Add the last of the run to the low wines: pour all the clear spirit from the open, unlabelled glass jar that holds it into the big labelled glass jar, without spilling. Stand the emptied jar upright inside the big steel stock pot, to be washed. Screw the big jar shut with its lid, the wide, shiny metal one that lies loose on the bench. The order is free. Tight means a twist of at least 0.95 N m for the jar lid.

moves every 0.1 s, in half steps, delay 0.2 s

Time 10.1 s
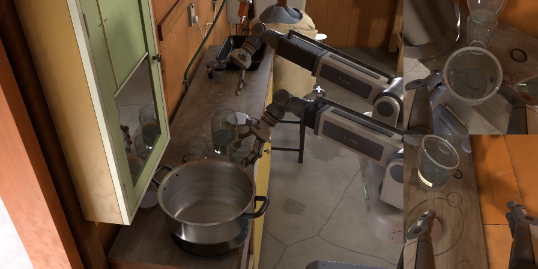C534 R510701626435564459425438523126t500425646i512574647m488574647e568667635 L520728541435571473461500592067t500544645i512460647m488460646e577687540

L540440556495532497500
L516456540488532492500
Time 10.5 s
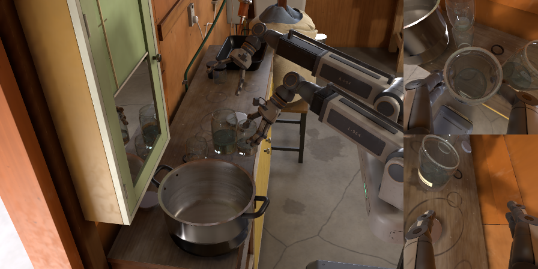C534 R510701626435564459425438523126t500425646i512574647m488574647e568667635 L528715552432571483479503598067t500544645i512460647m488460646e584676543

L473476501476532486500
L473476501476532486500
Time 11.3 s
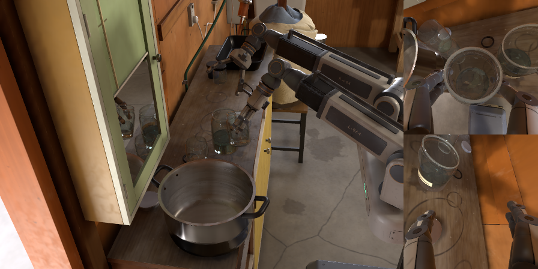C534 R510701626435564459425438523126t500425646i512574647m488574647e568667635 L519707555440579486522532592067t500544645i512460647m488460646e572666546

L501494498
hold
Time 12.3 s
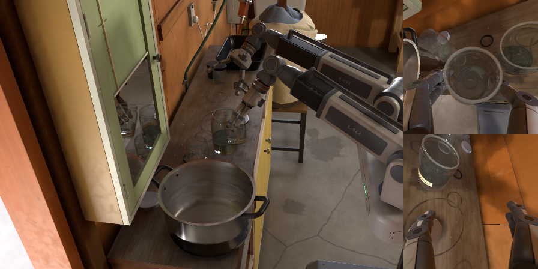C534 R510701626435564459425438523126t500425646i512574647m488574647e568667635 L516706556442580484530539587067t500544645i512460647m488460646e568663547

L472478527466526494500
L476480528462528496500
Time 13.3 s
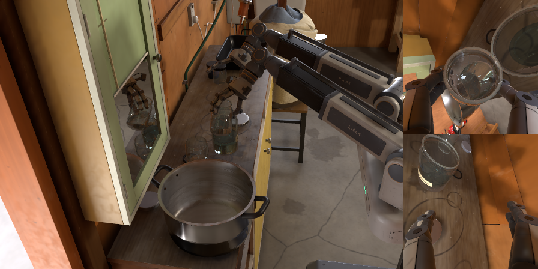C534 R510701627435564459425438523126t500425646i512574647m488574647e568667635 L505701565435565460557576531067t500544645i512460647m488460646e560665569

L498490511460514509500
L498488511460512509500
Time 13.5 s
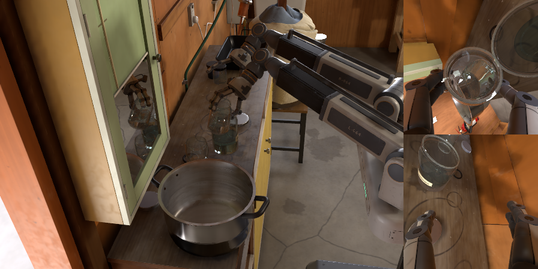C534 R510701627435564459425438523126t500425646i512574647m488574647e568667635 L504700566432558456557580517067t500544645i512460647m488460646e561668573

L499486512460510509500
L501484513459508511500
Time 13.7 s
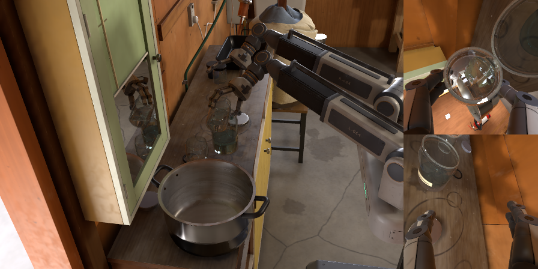C534 R510701627435564459425438523126t500425646i512574647m488574647e568667635 L504699567428549451555584503067t500544645i512460647m488460646e562671576

L504484515458508512500
L506484516458506512500
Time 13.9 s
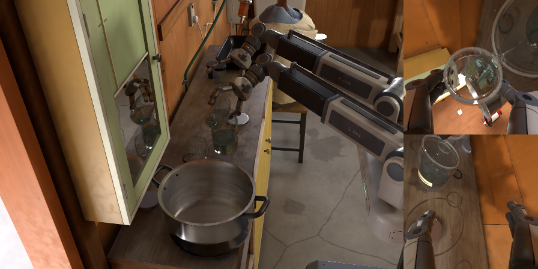C534 R510701627435564459425438523126t500425646i512574647m488574647e568667635 L503698569425540448552585489067t500544645i512460646m488460646e563675579

L505484518456502511500
L507484519455500513500
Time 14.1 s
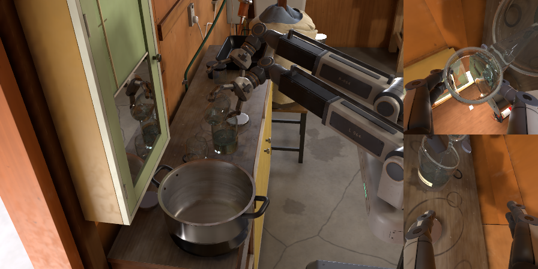C534 R510701627435564459425438523126t500425646i512574647m488574647e568667635 L504696570422528445548584475067t500544645i512460646m488460646e565679583

L508486520455500513500
L509488518458498512500
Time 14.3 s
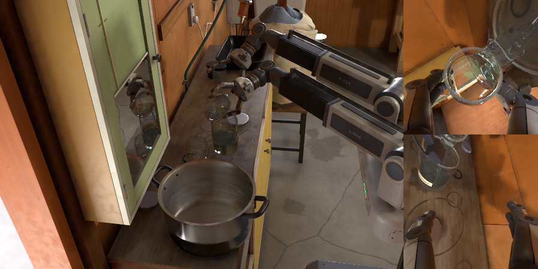C534 R510701627435564459425438523126t500425646i512574647m488574647e568667635 L504695572421517441545581462067t500544645i512460646m488460646e566684586

L509490516463496511500
L507494512473496508500
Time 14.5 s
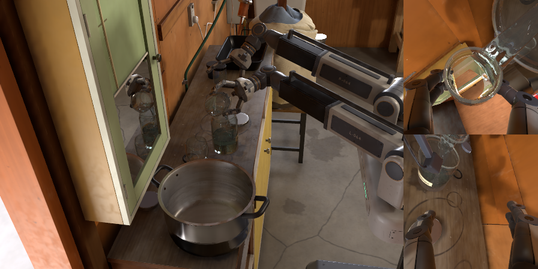C534 R510701627435564459425438523126t500425646i512574647m488574647e568667635 L505693575420504440541576450067t500544645i512460646m488460646e566689589

L506494506482498505500
hold
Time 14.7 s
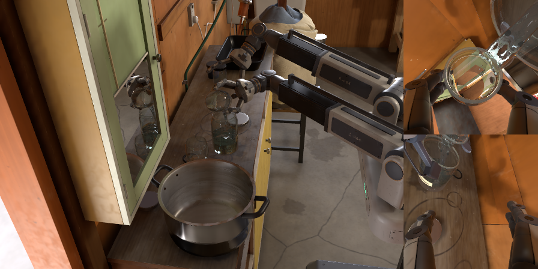C534 R510701627435564459425438523126t500425646i512574647m488574647e568667635 L505692576421493439539571442067t500544645i512460646m488460646e566694592

L501496498497500501500
hold
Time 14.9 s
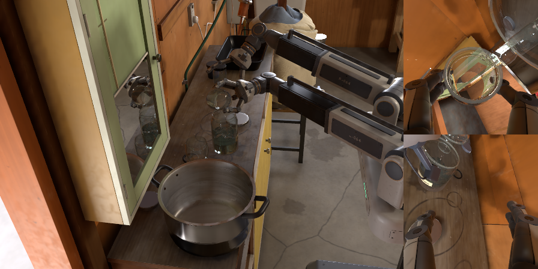C534 R510701627435564459425438523126t500425646i512574647m488574647e568667635 L506692577422489439539569438067t500544645i512460646m488460646e566697593

hold
hold
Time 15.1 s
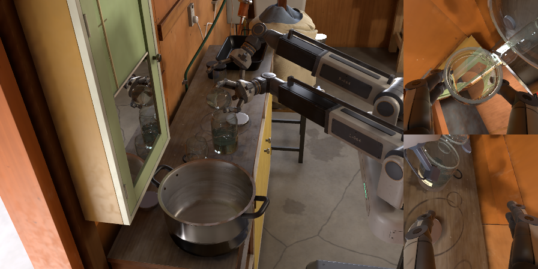C534 R510701627435564459425438523126t500425646i512574647m488574647e568667635 L506692577422489439539568438067t500544645i512460646m488460646e566697593

hold
hold
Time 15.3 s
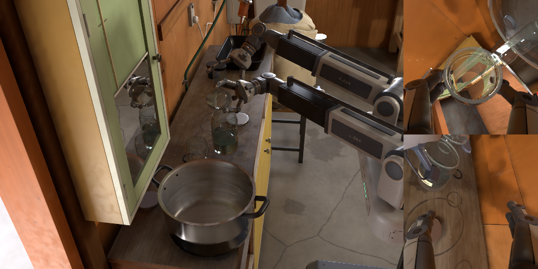C534 R510701627435564459425438523126t500425646i512574647m488574647e568667635 L505692577422489439539568438067t500544645i512460646m488460646e566697593

hold
hold
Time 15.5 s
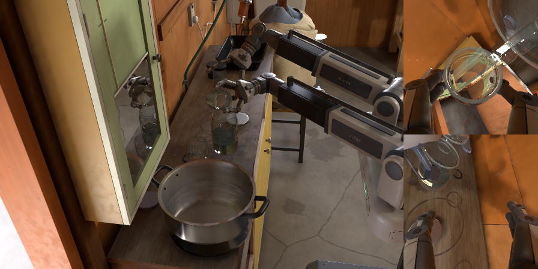C534 R510701627435564459425438523126t500425646i512574647m488574647e568667635 L505692577422489439539568438067t500544645i512460646m488460646e566697593

hold
hold
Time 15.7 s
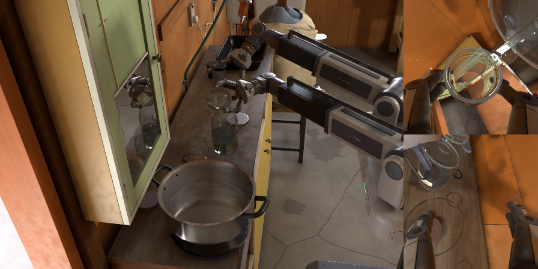C534 R510701627435564459425438523126t500425646i512574647m488574647e568667635 L505692577422489439539568438067t500544645i512460646m488460646e566697593

hold
hold
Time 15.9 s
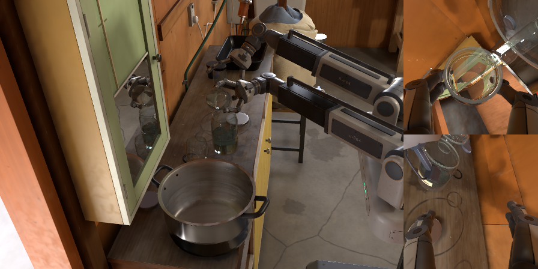C534 R510701627435564459425438523126t500425646i512574647m488574647e568667635 L505692577422489439539568438067t500544645i512460646m488460646e566697593

hold
hold
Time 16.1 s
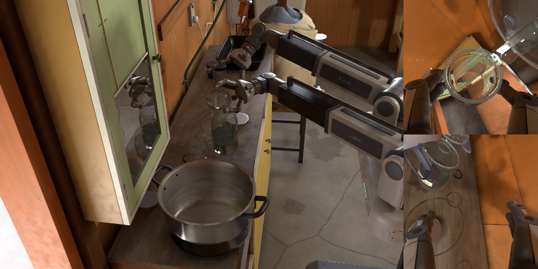C534 R510701627435564459425438523126t500425646i512574647m488574647e568667635 L505692577422489439539568438067t500544645i512460646m488460646e566697593

hold
hold
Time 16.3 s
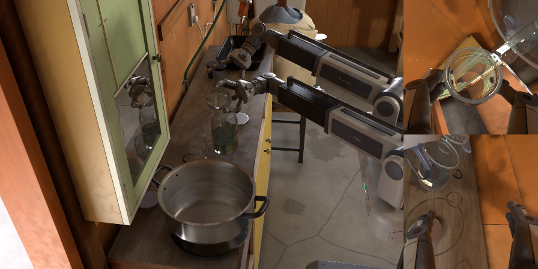C534 R510701627435564459425438523126t500425646i512574647m488574647e568667635 L505692577422489439539568438067t500544645i512460646m488460646e566697593

hold
hold
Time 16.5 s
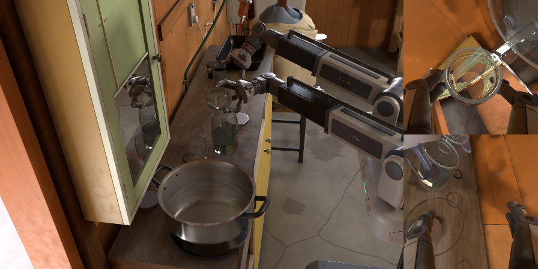C534 R510701627435564459425438523126t500425646i512574647m488574647e568667635 L505692577422489439539568438067t500544645i512460646m488460646e566697593

hold
hold
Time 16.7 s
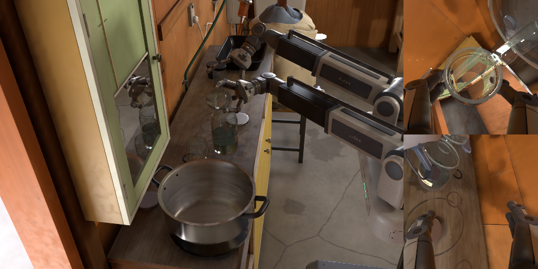C534 R510701627435564459425438523126t500425646i512574647m488574647e568667635 L505692577422489439539568438067t500544645i512460646m488460646e566697593

hold
hold
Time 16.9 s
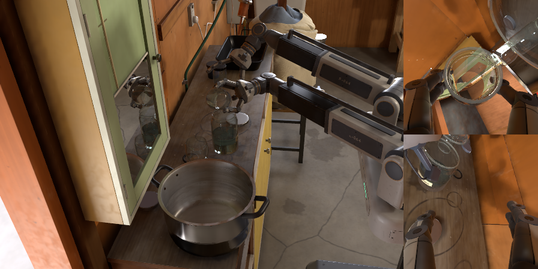C534 R510701627435564459425438523126t500425646i512574647m488574647e568667635 L505692577422489439539568438067t500544645i512460646m488460646e566697593

hold
hold
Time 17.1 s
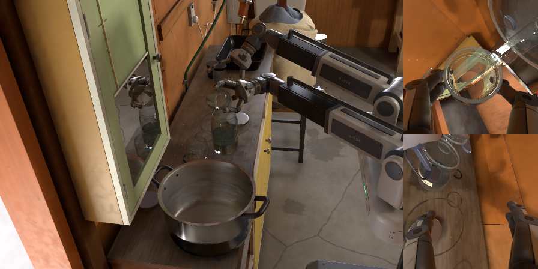C534 R510701627435564459425438523126t500425646i512574647m488574647e568667635 L505692577422489439539568438067t500544645i512460646m488460646e566697593

hold
L502498494508500498500
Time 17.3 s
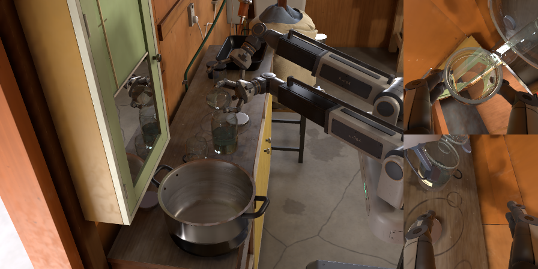C534 R510701627435564459425438523126t500425646i512574647m488574647e568667635 L505692577422489439539568438067t500544645i512460646m488460646e566697593

L501500488518502495500
L497502479534504492500
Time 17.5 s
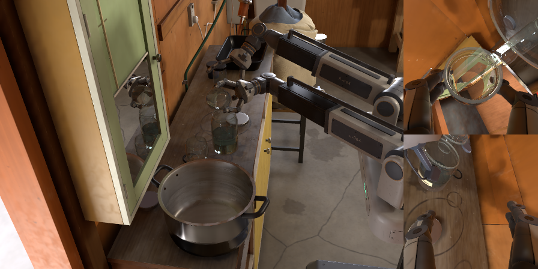C534 R510701627435564459425438523126t500425646i512574647m488574647e568667635 L505692577422489439539569438067t500544645i512460646m488460646e566697593

L496504471549504488500
L495508465563500485500
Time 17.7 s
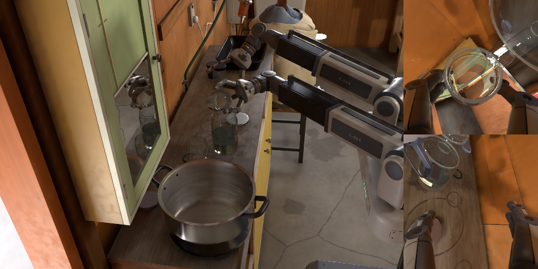C534 R510701627435564459425438523126t500425646i512574647m488574647e568667635 L505693576421495439540572443067t500544645i512460646m488460646e566695592

L494510462568498481500
L495500453567494483500
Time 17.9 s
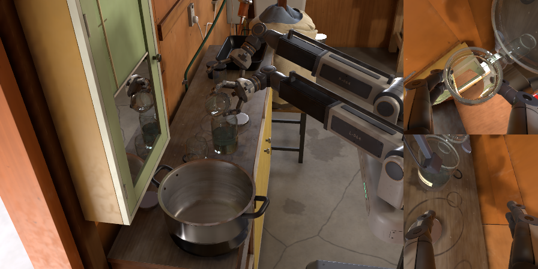C534 R510701627435564459425438523126t500425646i512574647m488574647e568667635 L504694573420511441543580457067t500544645i512460646m488460646e566690589

R502498497502498501500t500504500i500496500m500496500 L496480442562490484500
R504502498507492500500t500507503i500495502m500495502 L497456416557484488500
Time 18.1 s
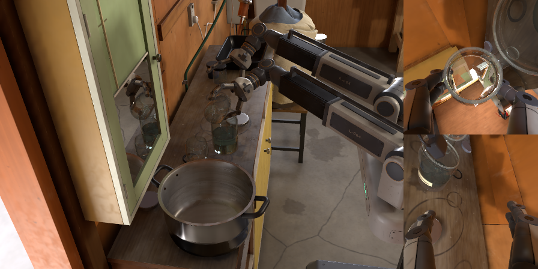C534 R510701627435564459425438523126t500425646i512574647m488574647e568667635 L504696570422530445549585478067t500544645i512460646m488460646e565682584

R507508500517484500500t500502500i500498500m500498500 L499440395556478489500
R511518502534470499500t500507502i500495502m500495502 L503442386559472494500
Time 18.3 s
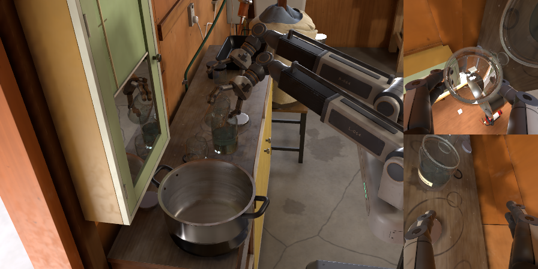C534 R510701626435564459425437521126t500428646i512571647m488571647e568667635 L503694563427545449554584498067t500544645i512460646m488460646e563673577

R515528503549456499500t500516503i500487503m500487503 L503454389563468497500
R517538507558444496500t500501500i500499500m500499500 L500466393565466500500
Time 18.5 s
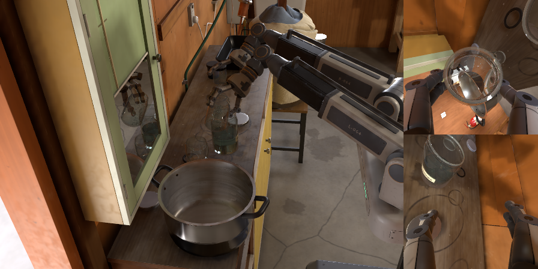C534 R511703627438567459424437512122t500430647i512570648m488570648e568667636 L503689553432557454556581519067t500544645i512460646m488460646e561662566

R519542508559436494500t500505501i500495501m500495501 L497474397565464503500
R519544508559430492500t500490496i500508497m500508497 L494478399567464509500
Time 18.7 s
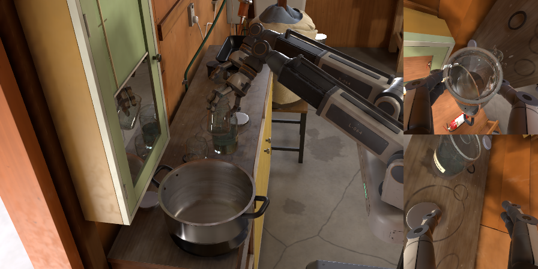C534 R512706627445574462424437487106t500439649i512563650m488563650e566666635 L503685542438568461553573542067t500544645i512460646m488460646e559654553

R520544506557426490500t500492497 L490482401565464510500
R522544507554424488500 L484486402565464515500
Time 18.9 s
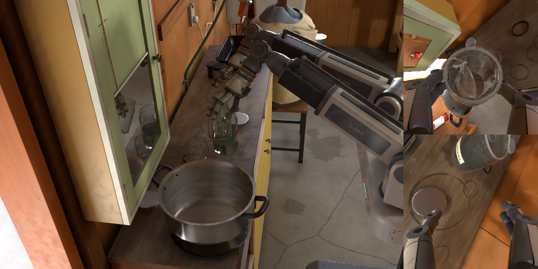C534 R514711629455583466429444458108t500438649i512563649m488563649e562665634 L503684532441575470545561565067t500544645i512460647m488460646e557648540

R522544507551422486500 L479488403563464518500
R519546508546420483500 L472488399562464523500
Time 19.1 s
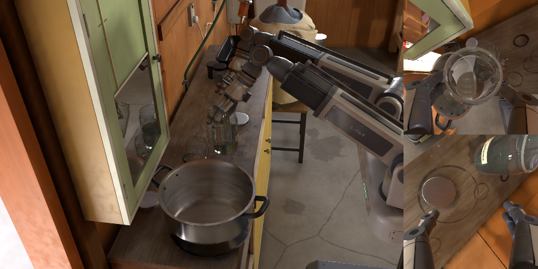C534 R517716630466590473442457431120t500431646i512569647m488569647e558666632 L501682523441579480534546582067t500544645i512460647m488460646e556645526

R519546508541420482500 L465490394559466523500
R517544507535424480500 L454494386545474519500
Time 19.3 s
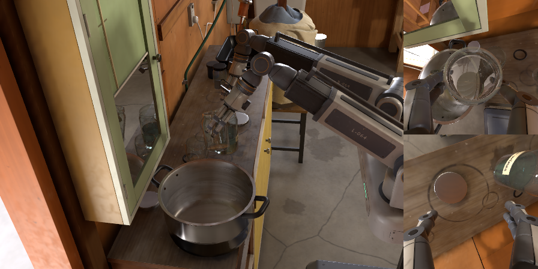C534 R519721631477595481461473412123t500429646i512570647m488570647e555667630 L498682513438578490520528594067t500544645i512460647m488460646e557645513

R518538505529430479500 L444500383529482515500
R512526503521448483500 L439508391513490509500
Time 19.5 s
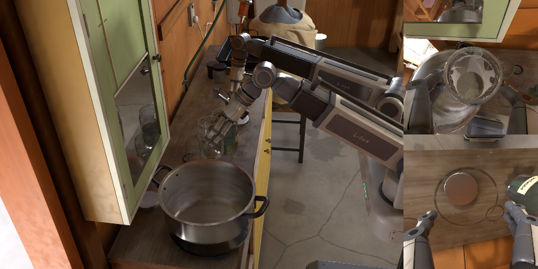C534 R521726632487599489486487402124t500429645i512570647m488570647e550669627 L494681503433574499508509599067t500544645i512460647m488460646e557647501

R508516503512466489500 L443514406
R506508502506484494500 L456512434
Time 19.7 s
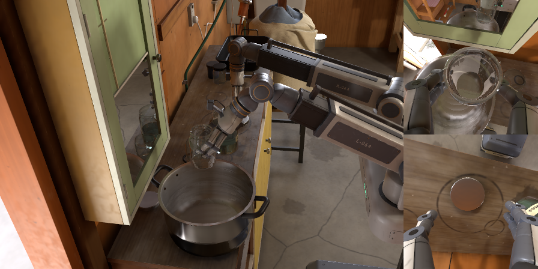C534 R523730633497600496509496400124t500429645i512570647m488570647e547672623 L488681491430571501502501600067t500544645i512460647m488460646e554648490

L473508458
L489502481500500500500
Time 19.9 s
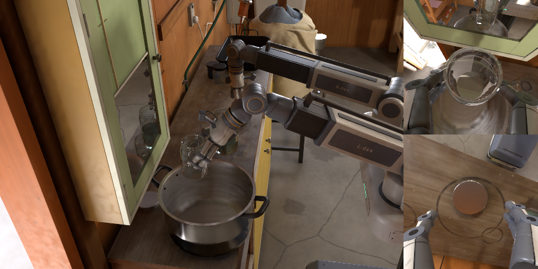C534 R523732633500600499518499402124t500429645i512570647m488570647e545673622 L482683482429571501502500600067t500544645i512460647m488460646e549650482

hold
hold
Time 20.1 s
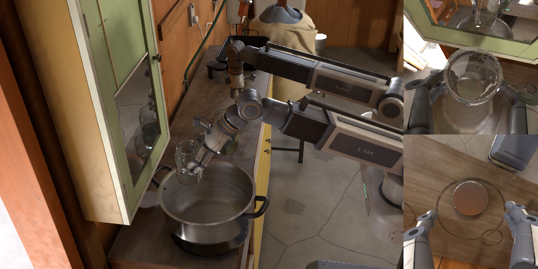C534 R523732633501600500519499402124t500429645i512570647m488570647e545674621 L479685479429571501502500600067t500544645i512460647m488460646e546651478

hold
hold
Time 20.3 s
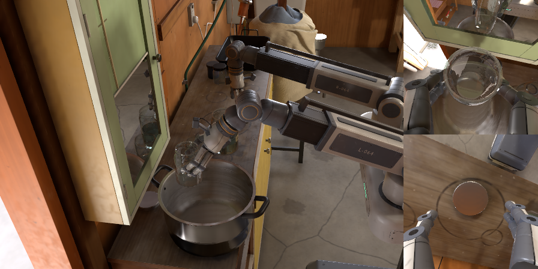C534 R523732633501600500519499402124t500429645i512570647m488570647e545674621 L479685479430571501502500600067t500544645i512460647m488460646e545651477

hold
L505496503
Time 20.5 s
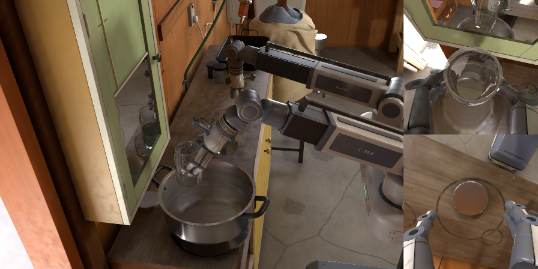C534 R523732633501600499519499402124t500429645i512570647m488570647e545674621 L479685479430571501502500600067t500544645i512460647m488460646e545651477

hold
R503496502
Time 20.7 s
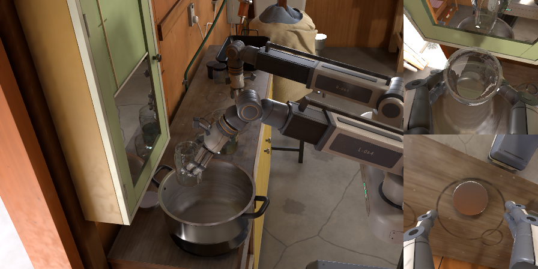C534 R523732633501600499519499402124t500429645i512570647m488570647e545674621 L479685479430571501502500600067t500544645i512460647m488460646e545651477

hold
R503496499
